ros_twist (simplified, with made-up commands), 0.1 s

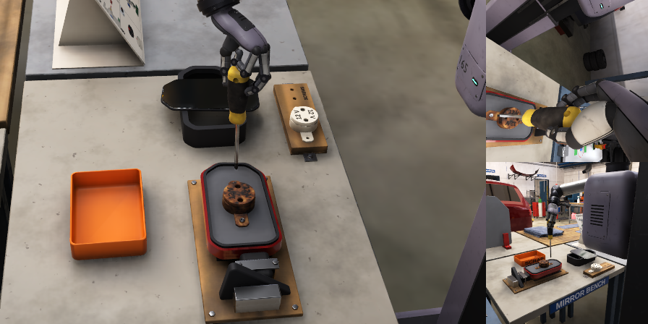R 457 -74 263, 17 24 -95, -80 60 1, 26, tips 13 17 105, 21 55 105, 5 56 104, -8 36 46. Base. Camera 665 871 969, -17 -73 -67, -98 18 6

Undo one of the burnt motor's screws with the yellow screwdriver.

twist: {linear: {x: -0.002, y: 0.005, z: 0.002}, angular: {x: 0.02, y: 0.01, z: -0.25}}
gripper: {position: 0.011}
thumb: {thumb_x: 0.000, thumb_y: 0.000, thumb_z: 0.000}
index: {index_x: 0.000, index_y: 0.000, index_z: 0.000}
middle: {middle_x: 0.000, middle_y: 0.000, middle_z: 0.000}
ring: {ring_x: 0.000, ring_y: 0.000, ring_z: 0.000}
cmd_vel: {linear: {x: 0.000, y: 0.000}, angular: {z: 0.00}}
